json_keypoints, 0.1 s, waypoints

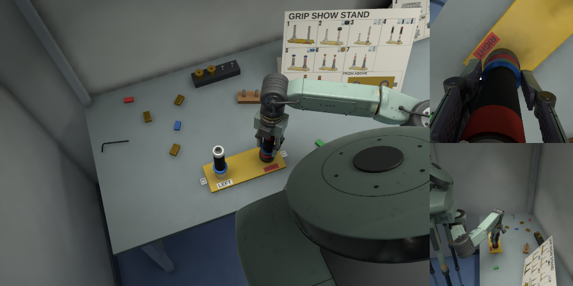R 498 -30 900, -9 4 -99, 73 68 -4, 43. Base. Camera 34 236 1893, 47 -10 -88, -32 -95 -6
{"arm": {"points": [508.8, -34.5, 1019.8, 474.4, -51.2, 901.7, 520.8, -8.5, 899.0]}, "base": [0.0, 0.0, 0.000]}

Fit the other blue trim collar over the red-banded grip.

{"arm": {"points": [530.2, -58.0, 1013.0, 481.0, -51.2, 900.5, 520.3, -14.3, 898.4]}, "base": [-0.3, 0.3, 0.000]}
